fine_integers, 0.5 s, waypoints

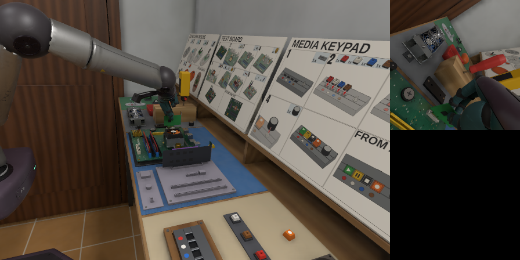R 625 166 67, 37 16 -91, -1 99 17, 0, tips 14 41 124, 24 52 125, 5 53 125, -10 43 56, -22 42 51. Base. Camera 404 -673 372, 34 86 -38, 94 -34 6
62500,16566,6677,324,27493,2346,0,1444,4065,12354,2373,5184,12531,508,5286,12451,-1033,4305,5615,-2189,4161,5111,0,0,0

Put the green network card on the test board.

62523,16609,5934,314,27521,2296,0,1676,5961,11556,2073,4084,12031,501,4403,11978,-1069,4262,5562,-2117,4070,5191,1,3,3
